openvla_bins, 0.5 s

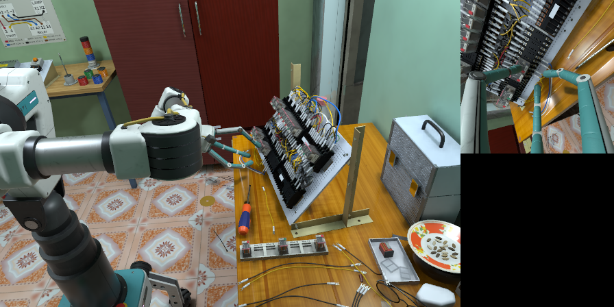R 63 8 1016, 86 32 39, -48 77 42, 42, tips 0 -42 201, 18 10 199, -17 10 199. Base. Camera 672, -11 -81 -57

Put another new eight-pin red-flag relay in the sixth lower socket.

90 134 77 156 156 180 61 128 125 127 128 128 128 128 128 128 129 128 128
